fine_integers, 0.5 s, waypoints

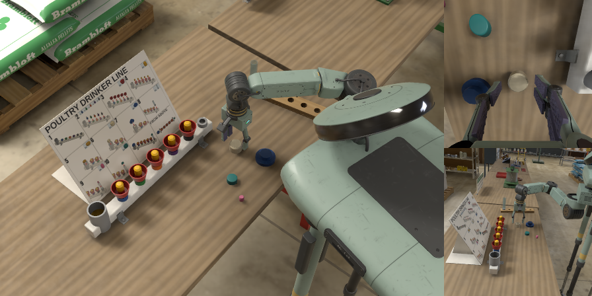R 603 4 52, 0 0 -100, 96 26 0, 62. Base. Camera -322 718 1528, 50 -35 -79, -58 -82 0
60313,442,5190,19046,24969,-33,6240,0,0,0

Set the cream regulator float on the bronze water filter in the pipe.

60256,483,3759,19048,24971,-31,6241,14,-8,1
